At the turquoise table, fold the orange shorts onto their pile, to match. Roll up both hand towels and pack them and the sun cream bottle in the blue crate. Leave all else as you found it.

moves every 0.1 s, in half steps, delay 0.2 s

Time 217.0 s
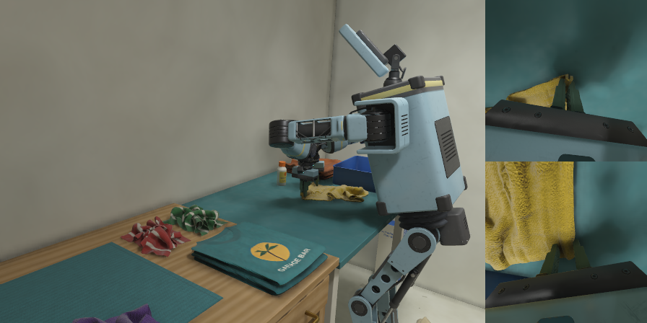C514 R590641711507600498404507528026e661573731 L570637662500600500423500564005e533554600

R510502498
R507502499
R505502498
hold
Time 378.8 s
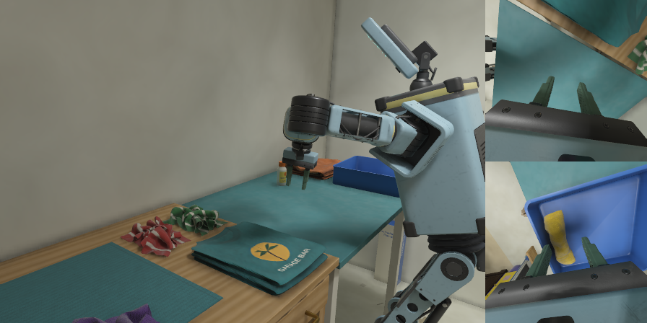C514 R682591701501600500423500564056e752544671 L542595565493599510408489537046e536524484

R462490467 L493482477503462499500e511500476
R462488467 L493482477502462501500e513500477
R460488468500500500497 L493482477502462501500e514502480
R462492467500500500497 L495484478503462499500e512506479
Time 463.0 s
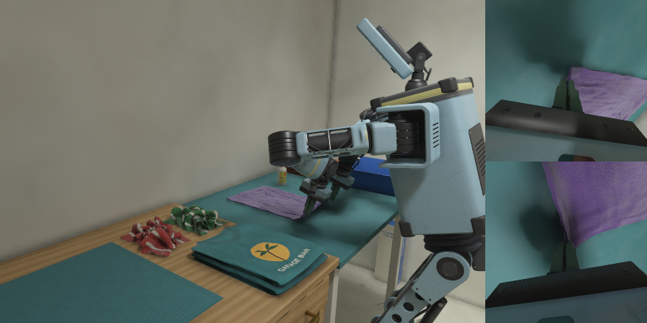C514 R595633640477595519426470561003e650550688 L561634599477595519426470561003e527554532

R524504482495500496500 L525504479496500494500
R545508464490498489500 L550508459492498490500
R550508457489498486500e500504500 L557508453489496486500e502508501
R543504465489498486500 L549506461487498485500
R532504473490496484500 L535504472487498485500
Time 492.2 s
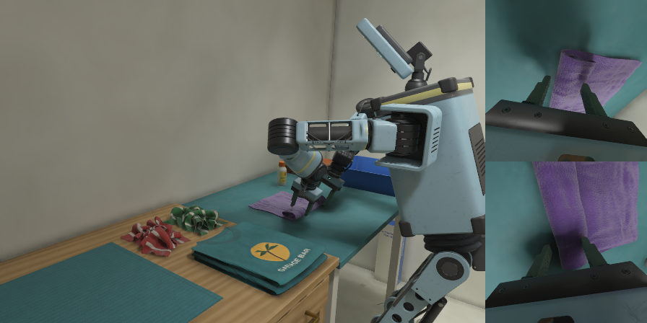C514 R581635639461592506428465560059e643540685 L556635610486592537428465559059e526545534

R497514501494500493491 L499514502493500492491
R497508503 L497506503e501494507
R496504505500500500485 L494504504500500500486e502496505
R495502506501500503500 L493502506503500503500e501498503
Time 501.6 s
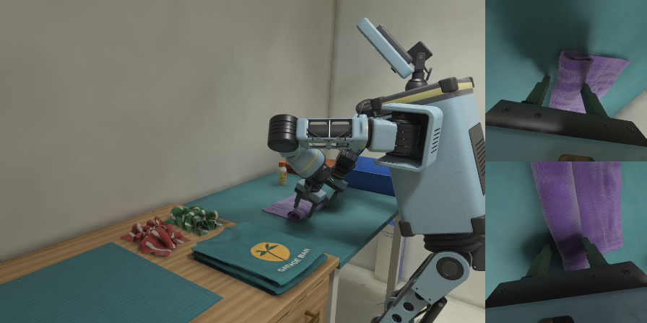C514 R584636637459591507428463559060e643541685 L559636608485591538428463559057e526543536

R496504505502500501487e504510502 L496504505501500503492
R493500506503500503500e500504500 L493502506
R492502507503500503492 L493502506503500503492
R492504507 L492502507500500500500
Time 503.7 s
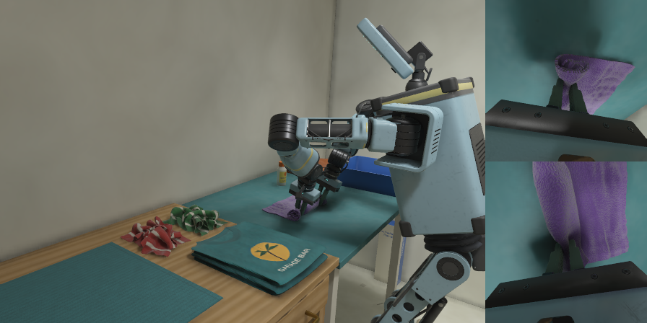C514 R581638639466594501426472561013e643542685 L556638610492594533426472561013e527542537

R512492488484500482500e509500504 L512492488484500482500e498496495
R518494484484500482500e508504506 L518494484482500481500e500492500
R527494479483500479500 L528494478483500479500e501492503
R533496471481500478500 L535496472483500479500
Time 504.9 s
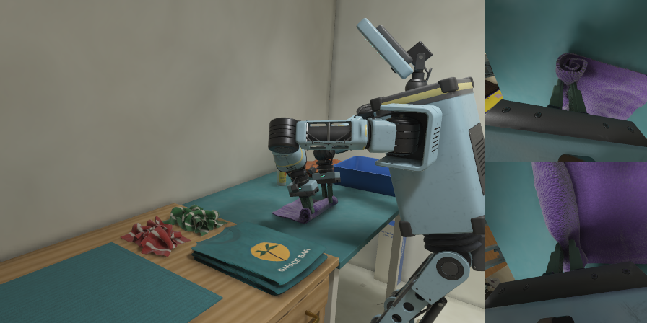C514 R590634632510594466427529561012e644545685 L565635602535594497426529561012e527545538

R490496508477500474500 L490496508478500472500
R490498508477500474500 L490498508479500475500
R490500508477500474500 L489500510479500475500
R489500510479500473500 L489502510479500475500
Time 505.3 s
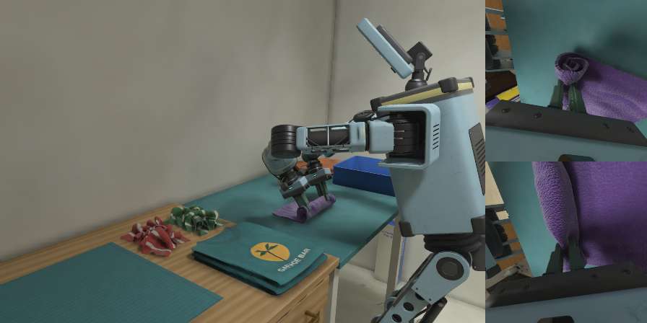C514 R587633634529581449436556553012e639555680 L563633604555581480436556553011e530553546

R489502510479500473500 L486502511479500475500
R486502511479500475500e451534443 L486502511480500476500
R485504513485500484500e457526445 L485506513486500483500
R483506514493498492500e465522451 L483508514493500492500
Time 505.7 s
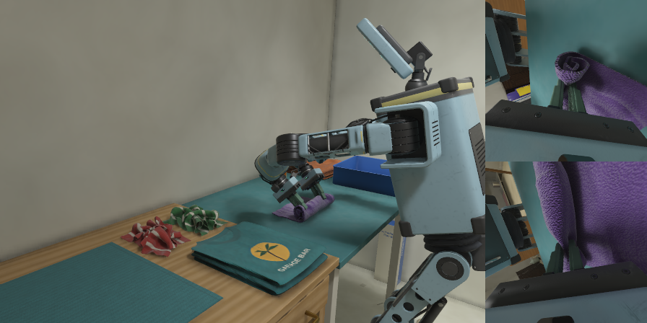C514 R585633635542567439448573544012e633561673 L560634606568567470447573544011e535559554

R482508516498500495500e467524447 L480508515495500496500
R485514513498500495500e469528444 L483512512
Re480516462 L489504510498500499500
L497504503
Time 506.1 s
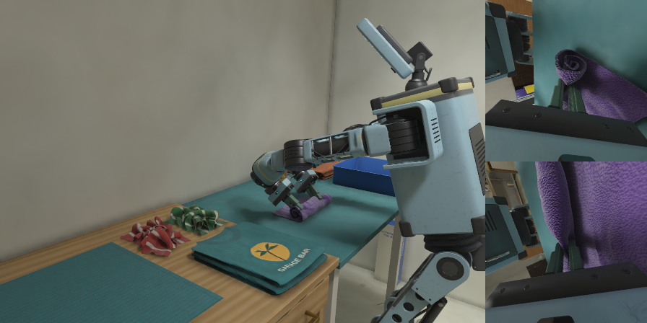C514 R581635639547560435453579539012e623568659 L556635610573560466453579539010e545567565

R499498502500500500500
hold
hold
R500500500502500501510 L498498499500500500510
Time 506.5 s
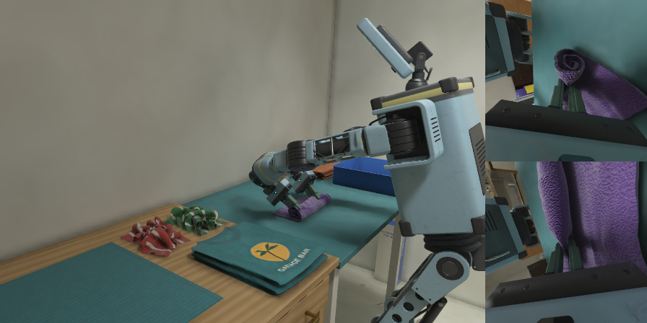C514 R581635639547560435453579539012e622569657 L556636610573560466453579539010e546567567

R500498500501500503516 L500496500501500503518
R501494503501500503500 L499494502503500503500
R498490504503500503500 L497490503503500503503
R490482508506500505500 L490484508505500504500
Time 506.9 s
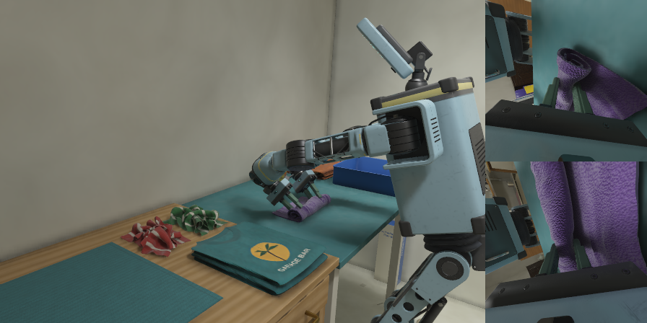C514 R581635639547561436452578539028e623568658 L556635610572561466452578539028e545567566

R483476514507500508504 L483476514507500508500
R476472518507500510500 L479472517508500510500
R479474517508500510505 L479474517508500510507
R486480511515500516500 L486482511512500517500e472458479
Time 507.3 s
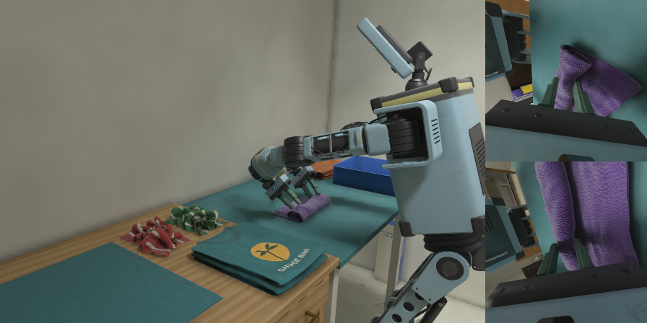C514 R578631641544566439448574543032e624564662 L553631612569566469448574543030e543563564

R496488505519500522504 L496488505518500524504
R503492499521500527500 L502490496522500528500
R503492497524500529504 L504490495524500529505
R507492494524500529500e543442546 L508492493524500529500
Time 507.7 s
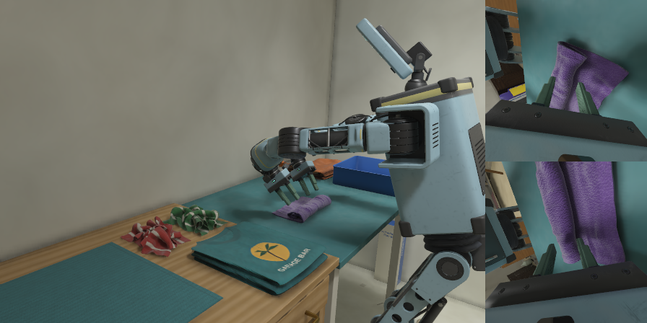C514 R576627643534577447439562550041e627556670 L551627614559578477439561550041e537555560

R510492493524500529505 L510492492524500529504
R512494492524500529500 L511492490523500526500e480454453
R511494490524500529504 L511496490522500528504
R511496490522500528500 L511498490524500529500
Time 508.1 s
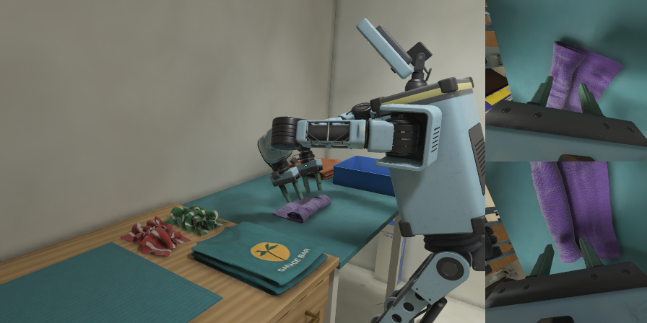C514 R577625642516591462428537559050e636544680 L552626613540591492428537559050e530545547

R510498492522500528500 L513498491524500529500
R510502492524500529500 L511500490522500528500
R510502492522500528504 L510502492522500528504
R511504490523500526500 L511506490521500525500
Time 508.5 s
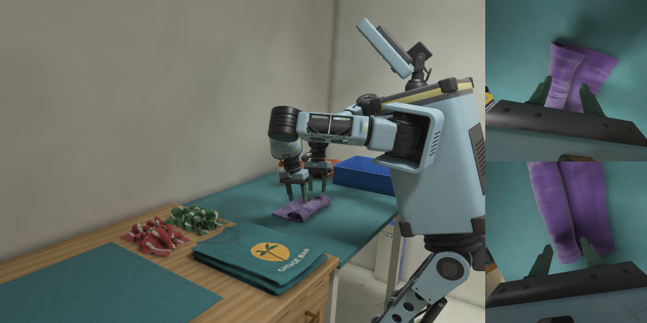C514 R580624640495598478423510563054e642534684 L555625611520598509423510563054e527536539

R513506491523500526500e504488500 L511506490521500525500e497500483
R514508489523500526500e506508505 L512508488522500528500e495514482
R513510491523500526504e504518506 L514510489522500528504
R514512489522500528500e497524501 L514512489522500528500
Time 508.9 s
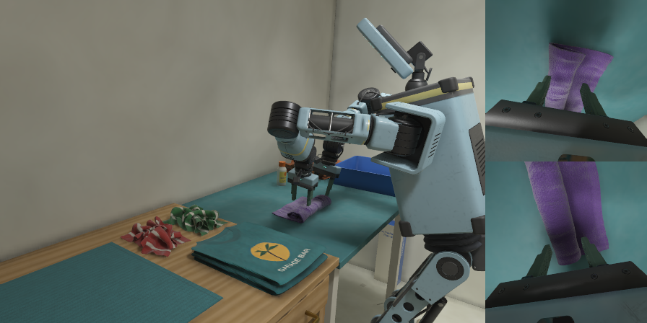C514 R583625638476597495424484563058e643528684 L557626609501597525424485563058e527532536

R512510488522500528500 L514510489522500528500
R509506491516500518500 L510506493516500518500
hold
L499498502
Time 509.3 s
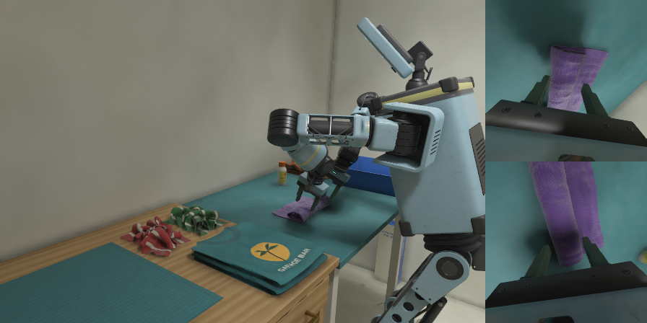C514 R586628635457590510429460558062e643534684 L561628606482590540430460558062e526540533

hold
R500502500 L500502500
R497510501 L499510502
R497522503499500502503e503528503 L499522502500500500503
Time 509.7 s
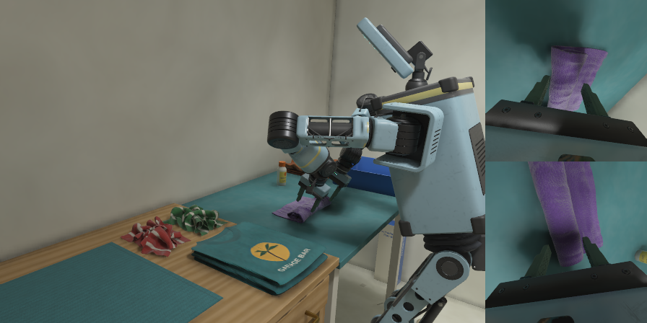C514 R586628635457589510429459558062e643534684 L561628606481589541430459558062e526540533

R497528503e505534504 L499526502
R498526504e503526503 L497524501
R497520503499500497500e502520501 L497522501499500497500
R500524500496500494500e504524502 L498524499496498494500
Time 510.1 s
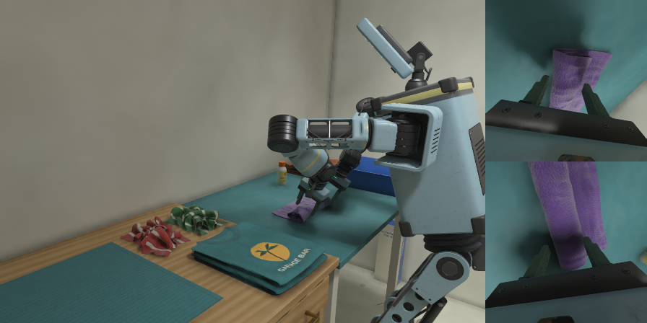C514 R585632636456589510430459558065e643539685 L561632606481589541430459558065e526543534

R500520500494500493500e504516502 L499518502496500494500
R499516502494500495490 L500518500495500496490
R497510501 L497510501
R497506503502500501488 L497506503500500500487
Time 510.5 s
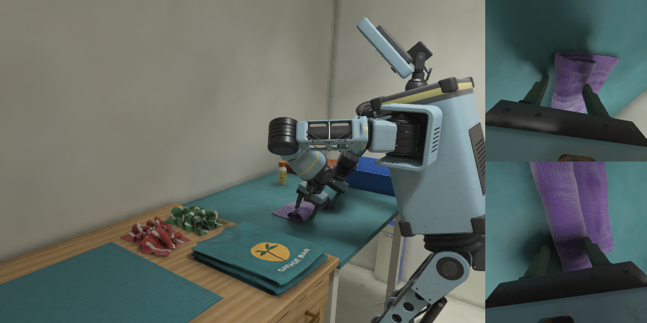C514 R585637636459591508428463559065e644543685 L560637606485591539428463559065e526545535

R493502506504500502500 L493502506502500501500
R492502507503500503490 L492502507503500503490
R490502507 L490502507501500503500
R492504507498500499490 L492502507498500499490
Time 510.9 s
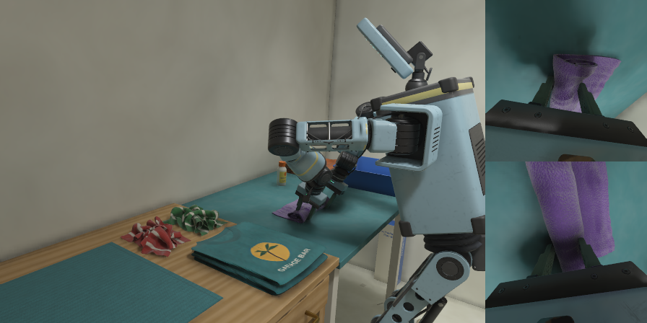C514 R584637637459591508428462559041e644544685 L559638607484591539428463559041e526546535

R490502507497500497500 L490502508497500497500
R492504507496500494490 L492502507497500497490
R493504506496500494490 L494502504496500494490
R496504505494500493490 L497502503494500493490
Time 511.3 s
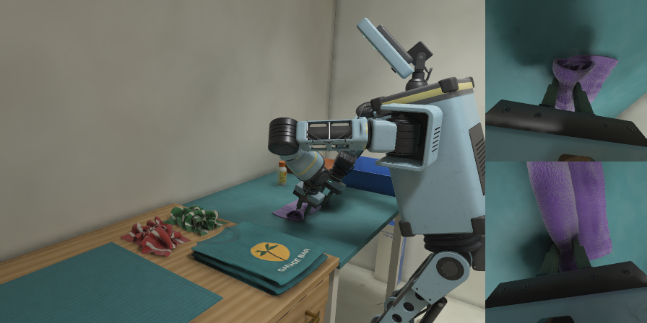C514 R582638638459591507428463559022e644544685 L557638609485591538428464559022e526545536

R498504504493500492490 L497502501493500492490
R499506502493500490492 L497502501493500492491
R499506502494500493492e500504500 L498502499496500494492
R499506502497500497492 L501504498497500497492
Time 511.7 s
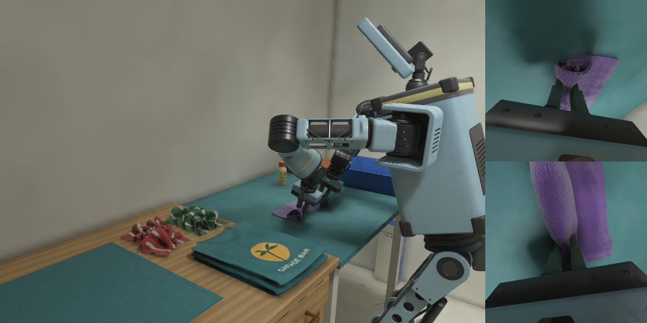C514 R581637638465594503426470560015e643541685 L557638609490594534426470561016e527543537

R502508501499502497493 L501504498498500499492
R502508501501502498493
hold
hold
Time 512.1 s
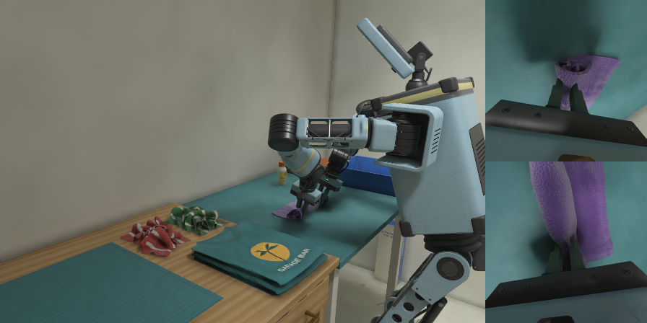C514 R581637639466594502426472561014e643542685 L557638609491594533426471561015e527542537

R506504496493500490500 L504498495493500492500
R512498492486500483500 L509492491485500484500
R516494490482500481500 L513490486482500481500
R520494485482500481500 L518492484483500479500
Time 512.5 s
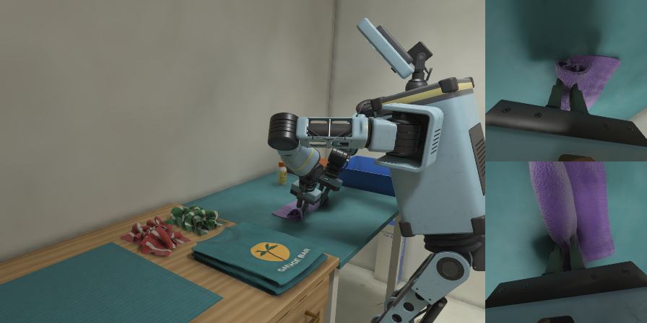C514 R582636638471596498425478562014e643540685 L558637609496596529425478562015e527540538

R525496479483500479500 L526494481483500479500
R530498474481500478500 L531496477483500479500
R532500473481500478500 L531498475481500478500
R528500478482500476500e500504500 L527498475481500478500
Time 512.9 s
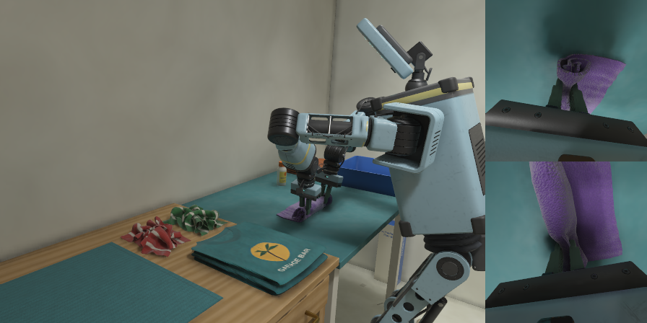C514 R587635634485598486423497564013e644539685 L563636605510598517423497564014e527538538

R517498486480500476500 L516498485480500476500
R505494494478500472500 L504496495478500472500
R499494502476500471500 L497494503476500471500
R492492507476500471500 L494492508476500471500
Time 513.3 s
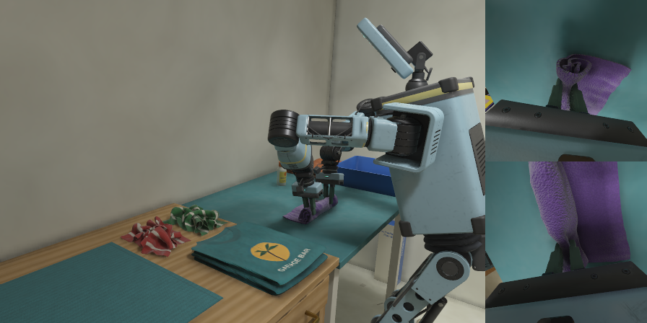C514 R591635631499597475424516563013e644540685 L566635601524597506424516563014e527539538

R490494508476500471500 L491492509476500471500
R490494507476500471500 L490492508478500472500
R490496507477500474500 L490496508478500472500
R490498508479500475500 L490498508478500472500e517532539
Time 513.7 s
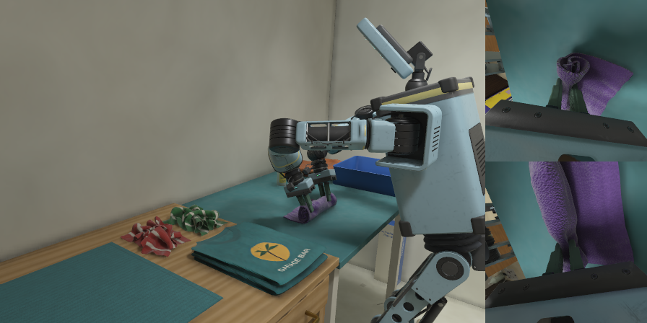C514 R589633633519589458430542558012e642547684 L564634603544589489430542557014e528546541

R490500508479500475500 L490500508478500472500
R489500510477500474500 L489500510479500475500
R487502509478500472500 L488502512479500475500
R486504511480500476500 L485504513479500475500
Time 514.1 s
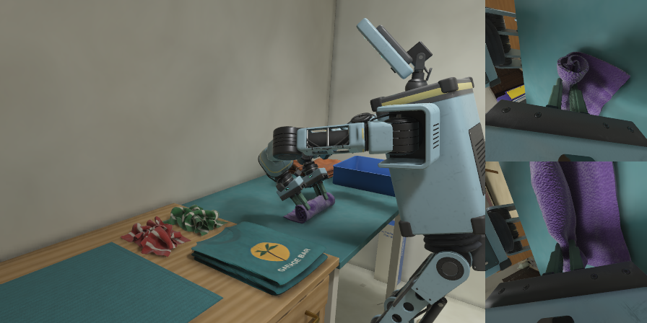C514 R587633634535576445440564549012e637556678 L562633605561576476440564549014e531553549

R483506514488500483500 L483506514484500482500
R481506518493500490500 L480508515493500490500
R479508517495500496500 L480508515497500497500
R480510515497500497500 L480510515497500497500
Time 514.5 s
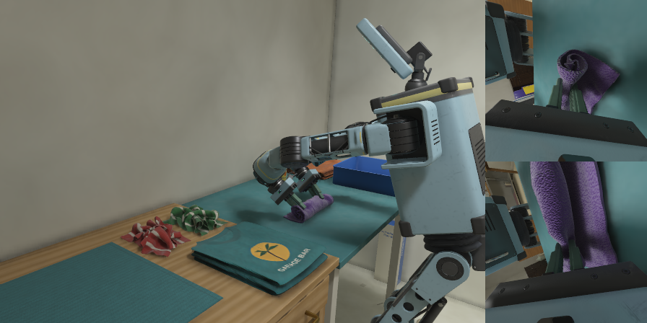C514 R583634637546562436451578540012e628565667 L559634608571562467451578540014e539562559

R486508511 L486508511
L494504504498500499500
hold
R502500501
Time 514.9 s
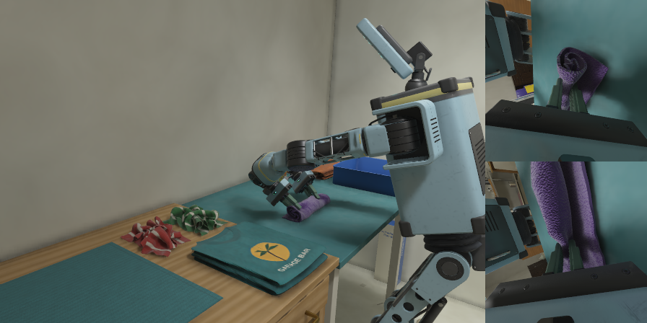C514 R580635640547559435453579538012e621570654 L555636610573560467453579539014e546567567

L500500500
hold
hold
hold
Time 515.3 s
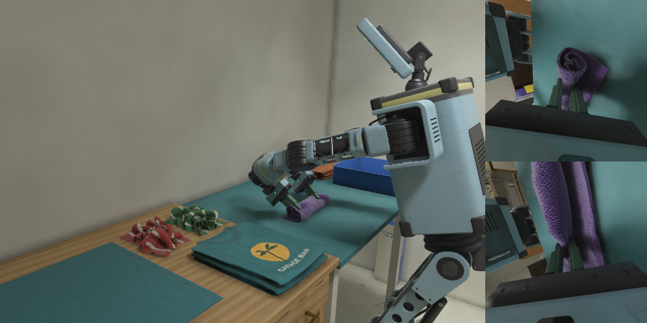C514 R580635640547560435453579539012e621570655 L555636610572560466452579539014e546567567

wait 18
R500500500502500501510 L500498500500500500510
R499498502501500503516 L500496500502500501514
R499494502503500503500 L500492500501500503500
R497490501503500503503 L499490502503500503500
R490482508504500506500 L490482508504500506500
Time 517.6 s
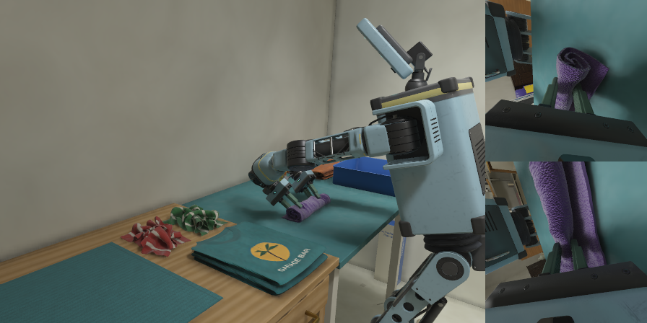C514 R580635640547561436452578539028e622568658 L555635610572561467452578540028e545566566

R483476514507500508500 L482476516507500508504
R478472519509500509500 L478474519508500510500
R478474519508500510506 L479474517508500510504e489466499
R486482511512500517500 L487480509511500514500
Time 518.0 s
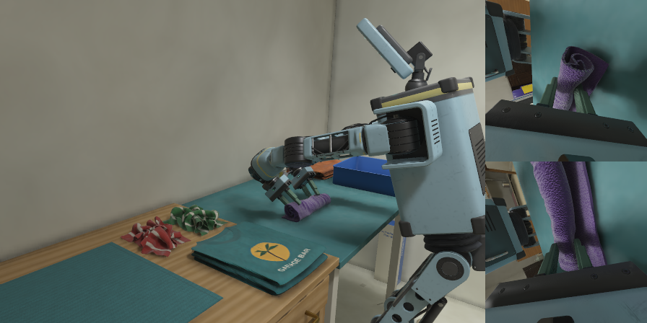C514 R578631641544565438449575542030e623565661 L553632612570565469449575542032e543563565

R496488505517500521505 L494488504517500521505
R502492501520500523500e541444560 L501492498521500525500
R504492495523500526504 L506490496522500528504
R507492494524500529500 L508492493522500528500
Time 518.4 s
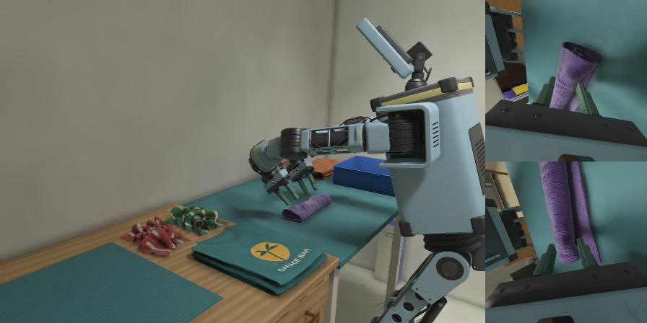C514 R575627644536575445441564549041e627557669 L550628615561575475441565548041e538555561

R510492493523500531504 L510492493524500529505e473448448
R510494492522500528500 L510494492524500529500e480448453
R511494490522500528505 L511494490524500529504e484452458
R511496490524500529500 L511496490524500529500e488458464
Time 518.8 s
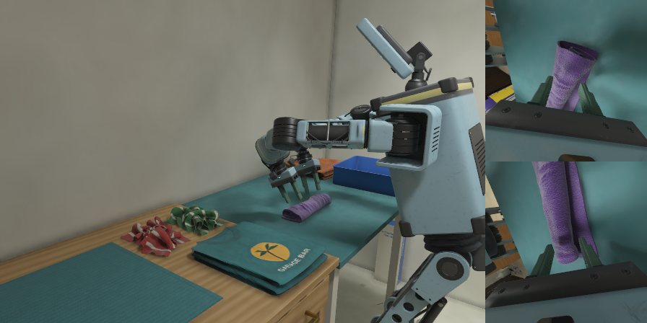C514 R576625643519589459430541558049e636545679 L551626614544589489430542558050e530544549

R510498492524500529500 L511498490522500528500e492460470
R510500492524500529500 L511500490522500528500e497460479
R510502492523500526504 L511502490522500528504e498470481
R511504490523500526500e505468498 L511504490521500525500e496490480
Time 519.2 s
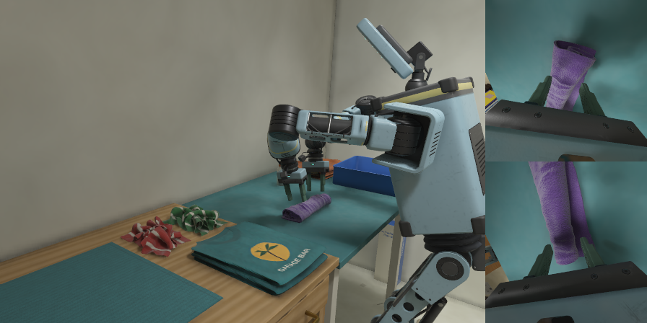C514 R579624641496597478423511563054e643533684 L554625611521597508423511563054e528532540

R511506490523500526500e507488503 L511508490521500525500e493508477
R513506491523500526500e508502506 L511508490522500528500e493516481
R513510491523500526504 L514510489522500528504
R514510489522500528500 L514508489522500528500
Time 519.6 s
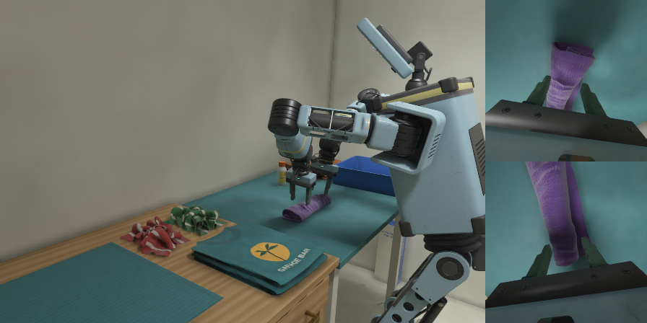C514 R581625639477597494424486563058e644529684 L557626609502597524424486563058e527532536

R515512487522500528500 L514510489522500528500
R510508492517500521500 L510508492517500521500
R502502496 L505504498509500509500
hold
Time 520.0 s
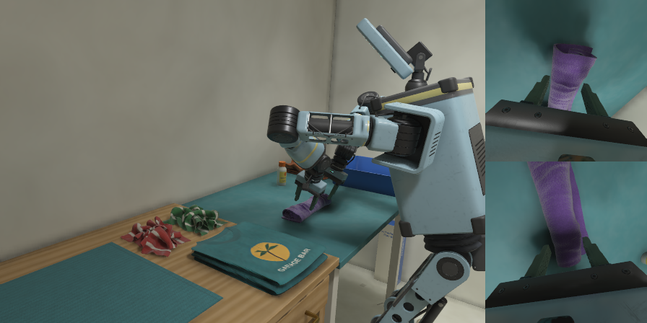C514 R585628636459591509429462559062e644535685 L560628606484591539429462559062e526539534

hold
L497500503498500499508
R500504500 L481502513491500491500
R499508502 L465504528484500482513
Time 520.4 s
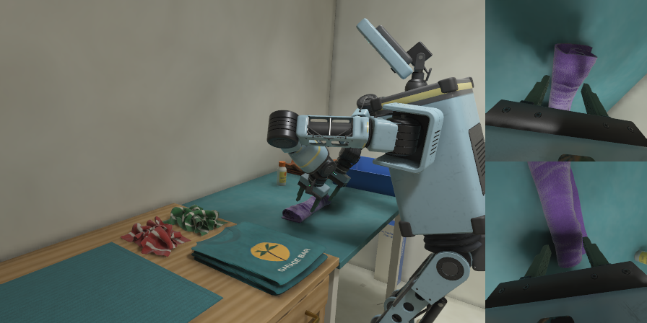C514 R585628636456589510429459558062e644535685 L560628606482589541430459558062e526539534

R498512504 L464504530481500478500
R497514501 L474502523481500478500e502494510
R498518499498500499500 L485510513487500481500
R500522500497500497500 L494522504490500484500
